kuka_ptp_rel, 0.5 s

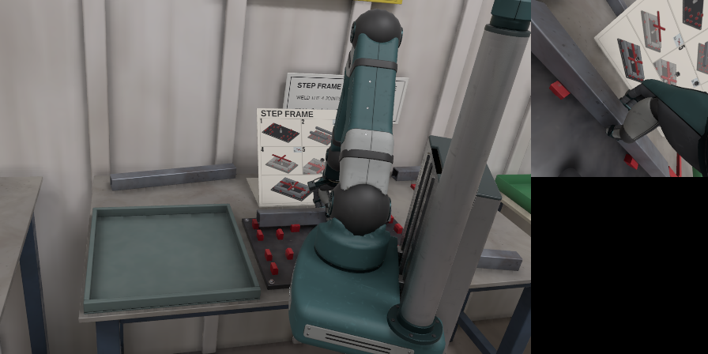R joints 81 27 136 -13 -24, 127 -406 895, -25 4 -97, 47 -87 -16, 34, tips 15 24 124, 21 73 126, 4 73 127. Torso joints 675. Base. Camera 104 852 1606, 15 -88 -44, -97 -22 11

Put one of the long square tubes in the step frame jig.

PTP_REL {A1 -0.14, A2 1.21, A3 5.06, A4 -13.86, A5 -1.43}
GRIP(18.7)
SET_thumb({thumb_x 0.6, thumb_y 2.0, thumb_z -1.0})
SET_index({index_x 0.6, index_y 1.1, index_z 0.7})
SET_middle({middle_x 0.4, middle_y 1.8, middle_z -0.1})
